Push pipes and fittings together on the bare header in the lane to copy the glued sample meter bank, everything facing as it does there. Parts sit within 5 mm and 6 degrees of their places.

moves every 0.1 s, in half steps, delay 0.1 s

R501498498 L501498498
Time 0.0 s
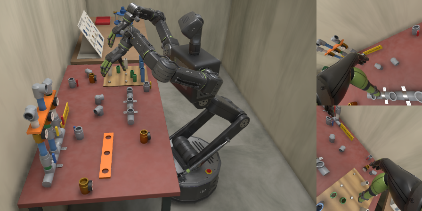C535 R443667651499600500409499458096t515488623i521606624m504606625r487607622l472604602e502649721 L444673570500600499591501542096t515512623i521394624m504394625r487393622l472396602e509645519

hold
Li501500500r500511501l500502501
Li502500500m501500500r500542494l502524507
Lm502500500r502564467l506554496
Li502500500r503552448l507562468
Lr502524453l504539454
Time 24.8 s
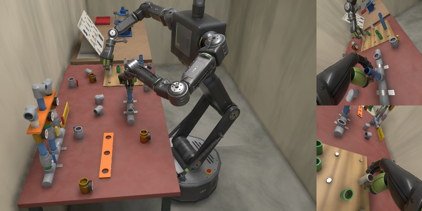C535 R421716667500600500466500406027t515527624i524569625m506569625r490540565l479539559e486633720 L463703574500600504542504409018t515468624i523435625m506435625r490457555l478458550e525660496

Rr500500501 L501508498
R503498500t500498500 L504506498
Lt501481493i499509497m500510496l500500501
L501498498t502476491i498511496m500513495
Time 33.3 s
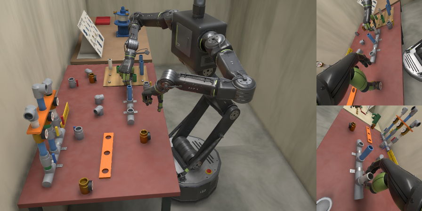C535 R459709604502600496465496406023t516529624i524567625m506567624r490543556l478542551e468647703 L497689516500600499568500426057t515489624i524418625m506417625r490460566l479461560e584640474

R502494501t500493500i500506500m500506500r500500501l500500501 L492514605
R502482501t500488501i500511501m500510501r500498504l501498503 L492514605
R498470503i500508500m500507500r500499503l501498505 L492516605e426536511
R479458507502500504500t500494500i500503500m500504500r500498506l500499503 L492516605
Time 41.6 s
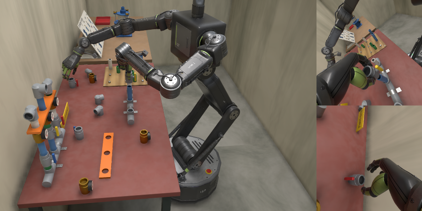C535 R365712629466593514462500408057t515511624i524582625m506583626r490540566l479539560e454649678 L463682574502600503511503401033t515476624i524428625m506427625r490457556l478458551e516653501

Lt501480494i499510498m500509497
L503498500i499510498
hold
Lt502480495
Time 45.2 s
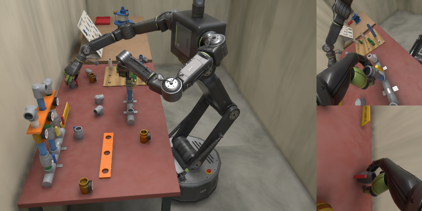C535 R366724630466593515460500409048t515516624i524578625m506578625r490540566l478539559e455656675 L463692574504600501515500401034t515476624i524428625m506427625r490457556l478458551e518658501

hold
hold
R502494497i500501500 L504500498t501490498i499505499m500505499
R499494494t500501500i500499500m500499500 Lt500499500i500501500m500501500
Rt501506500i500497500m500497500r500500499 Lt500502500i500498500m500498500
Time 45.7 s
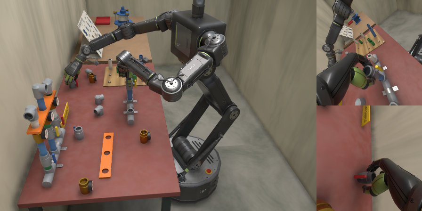C535 R366724630465593515460500409047t515516624i524578625m506578625r490540566l478539559e455655675 L463692574503600501515500401034t515476624i524427625m506427625r490457556l478458551e518658501

Rt500504500i500496500m500496500r500501500 Lt500501500i500499500m500499500
Rt501511499i500495500m500495499r500500499l501500499 L503498500t500502500i500497500m500497500
R504496498t500502500m500497500r500500501l501500500 L503496500t500501500i500499500m500499500
Rt500508498i500496499m500496499r500500499l500500499 L503494500t500506500i500496500m500496500r500502503l501502502
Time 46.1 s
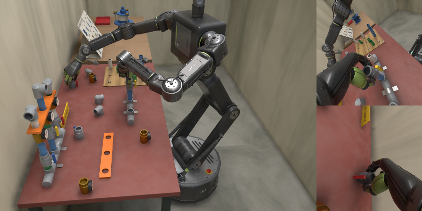C535 R365724629466593515460500409039t515521624i524574625m506574625r490540566l478540559e455655674 L463692574504600501515500401038t515478624i524425625m506425626r490457556l478458551e518658501

R504494498t501517496i499491498m500492498r500500497l500500498 L503492500t500507500i500495500m500495500r500503504l501502503
Rt502529490i499486496m499486495 L503484500t500509500i500493500m500494500r500502507l500502505
R503490500t503534488i498483496m499484494r500500497l501500497 L503472500l500501504
R503480500i498482495m499483494r500500497 L504446498500504500500t500504500r500501503
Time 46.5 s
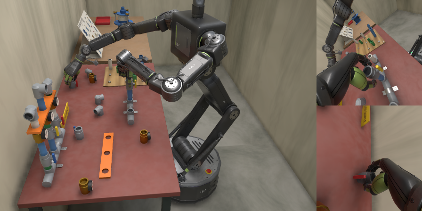C535 R365724629466593515460500409034t515523624i524573625m506572625r490540563l479540557e455655675 L463691574504600501515500401050t515485624i524420625m506419626r490460560l479460554e518657501

R504464498t504532489l501501498 L507426491500508500500r500500502l501500502
R504440501t504530490i498483496m500485495r500500497l500501498 L521440460502516501500r500500502
R504420501t503527492i498485497m500487496l500500498 L537470427500522503500r500500502l500500502
R504416498t502524493i498487498m500489497r500501497l500500498 L544492408499524502500r500500502l500500502
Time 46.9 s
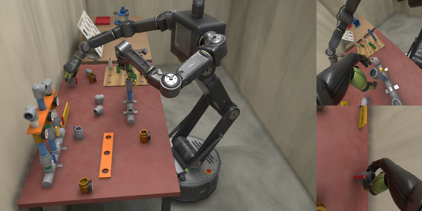C535 R365717629465593515460500409033t515524624i524572625m506571625r490540561l479540555e454652678 L465679570503600501509500400056t515489624i524417625m506417626r490460564l479461557e517652499

R505428497t502521494i499489498m500491497l500501498 L545500403500524500500
R503450500t502518496i499490498m500492498r500501498l500501498 L545504406500526500500e549494460
R503468500t501515496i499492498m500493498r500501498 L545504406500526500500
R502484501t501514497l500501499 L545506406500526500500
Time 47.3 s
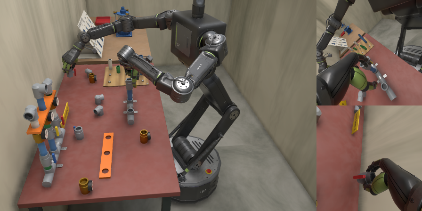C535 R365702629465593515460500409034t515523624i524572626m506572625r490541558l478541552e454646681 L474678550502600500491500400057t515489624i524417625m506417626r490460566l479461559e528651490

R503492500m500494498r499501499 L545508406500524500500
Rt501517496i499491498m500492498r499502499 L545508406500524500500
Rt502520495i499490498m500491497 L544508405500526500500
Rt502521495i499489498 L544508405500526500500e540484478
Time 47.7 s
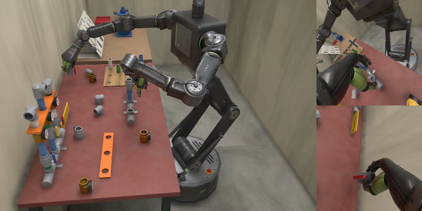C535 R365701629466593515460500409035t515523624i523572625m506572625r490542556l478542551e454645682 L484679530501600500472501404057t515489624i524417625m506417626r490460566l479461559e540651483

Rt502522494i499488497m500490497 L544510408499524502500e542468475
L544512408499524502500e542456475
Rt502521494 L543512412500524500500e536458480
L538512426500520500500e525470487
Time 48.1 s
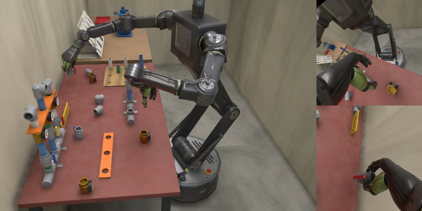C535 R365701629465593515460500409034t515523624i524572625m506571625r490543556l478542551e454645682 L493682510500600500455500411057t515489624i524417625m506417626r490460566l479461559e550645477

L528512441500516500500e516480492
L520512462498512499500e508486496
Rt502520495i498489498 L512510479497508500500e501490498
L506506492
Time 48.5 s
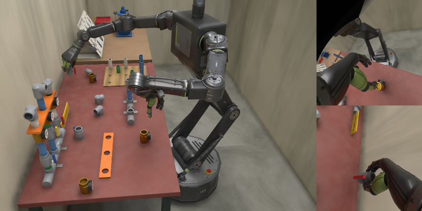C535 R365701629465593515460500409034t515523624i524572625m506571625r490543556l478542551e454645682 L499685497500600501444501417057t515489624i524417625m506417626r490460566l479461559e555639475

hold
hold
Ri499489498m500491498
Rt502519496
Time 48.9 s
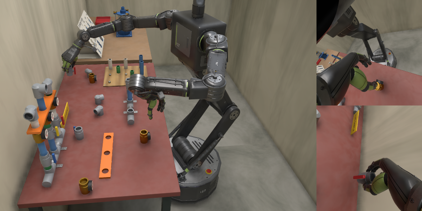C535 R365701629465593515460500409034t515523624i523572625m506571625r490543556l478542551e454645682 L500686496500600500442500418057t515489624i524417625m506417626r490460566l479461559e556639475

hold
Rt501518496i499490498
Rt501517496i499491498m501493498
Rt501515496i499492498m501494498
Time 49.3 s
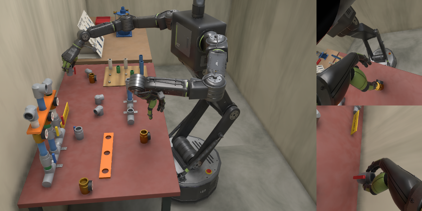C535 R365701629465593515460500409034t515523624i524572626m506571625r490543556l478542551e454645682 L500686496500600500442500418057t515489624i524417625m506417626r490460566l479461559e556639475

Rt501514497i499493498
R502498501t501513497m500494498 L502498501
Rt501514497
Rt502517496i498491499m500493498
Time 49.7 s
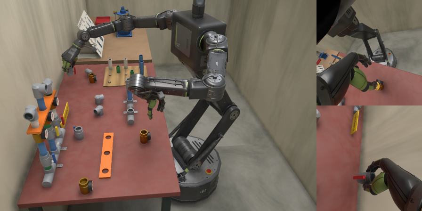C535 R365701629465593515460500409035t515522624i524572625m507571625r490543556l478542551e454645682 L500686496500600500442500418057t515489624i524417625m506417626r490460566l479461559e556639475

Rt502518495i498491498m500492497
Rt502519495i498490498
Rt502518496
Ri499490498 B500498496
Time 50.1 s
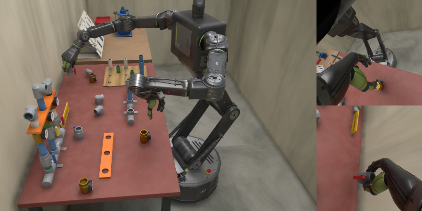C535 R365701629465593515460500409034t515523624i523572625m507571625r490543556l478542551e454645682 L500686496500600500442500418057t515489624i524417625m506417626r490460566l479461559e556639475

Rt502520495m499491498 B502493483
L502498504 B503486466
B505480450
Rt501519496 B505475440
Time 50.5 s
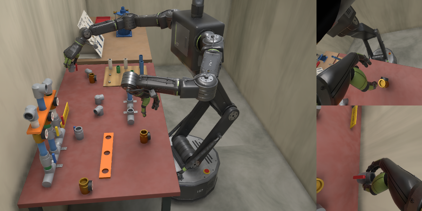C535 R365700645466592518453500412034t515523624i524572625m506571625r490543556l478542551e456645689 L490686503500600500437500422057t515489624i524417625m506417626r490460566l479461559e547639478

B506473435
R503496502t501517496i499491498m500493498 L503496502500500500500 B505473437
B505476443
Rt501515496i499492498m501494498 B504482455
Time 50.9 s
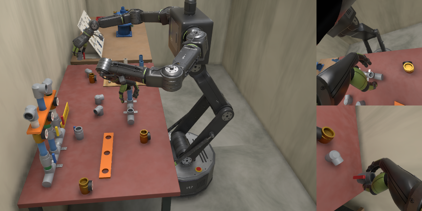C535 R369701692471593523437500422034t515522625i524572625m506571625r490543556l478542551e467645716 L464686529500600500423500436057t515489624i524417625m506417626r490460566l479461559e517639491

Rt501514497 B502489471
hold
Rt501516497
Rt501518496i499491499m500493498
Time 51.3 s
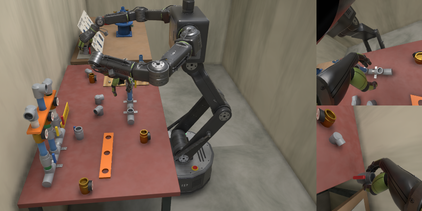C535 R373701709472593525432499427035t515522624i524572625m507571625r490543556l478542551e475645729 L457686539500600500419500442057t515489624i524417625m506417626r490460566l479461559e503639500

hold
hold
Rt502516496
Rt502515497i498492498m499494498
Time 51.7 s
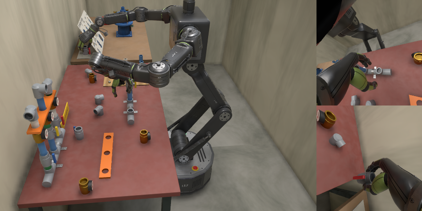C535 R373701708472593526432500427034t515522624i524572626m507571625r490543556l478542551e474645728 L457686538500600500419500441057t515489624i524417625m506417626r490460566l479461559e503639500

Rt502513497i498493498
Rt501512497m500495498
Ri499494499
R505496497t501515496i499492498m500494498
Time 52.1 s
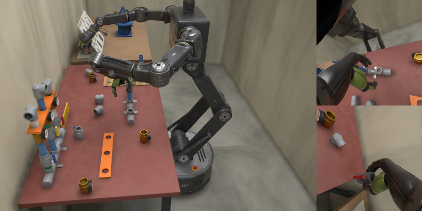C535 R373701708472593525432500427035t515522624i523572625m506571625r490543556l478542551e475645729 L457686538500600500419500441057t515489624i524417625m506417626r490460566l479461559e503639500

R511494489t501520495i499490498m500492498
R523490477500498500500t502522494i499488497m500490497
R541484454498494499500t502524494
R556482435498492499500
